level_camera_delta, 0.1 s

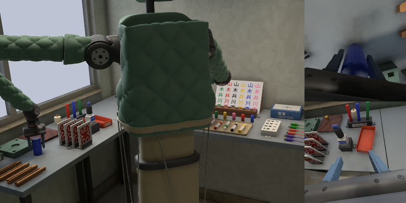R -229 539 2036, -73 65 20, 26 0 96, 66. L -663 727 1708, 0 100 0, -88 0 -47, 57. Base. Camera 771, -1 28 96, 100 5 0

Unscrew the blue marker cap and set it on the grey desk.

R499500500 L500501500500500499513 B500500500
